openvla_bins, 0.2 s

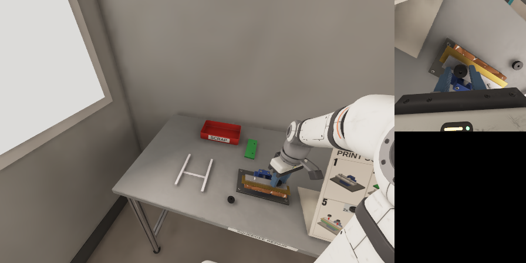R 302 185 586, -1 80 60, -93 21 -29, 36. Camera 590, 0 -80 -60

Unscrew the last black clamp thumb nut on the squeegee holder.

128 128 128 128 145 141 46
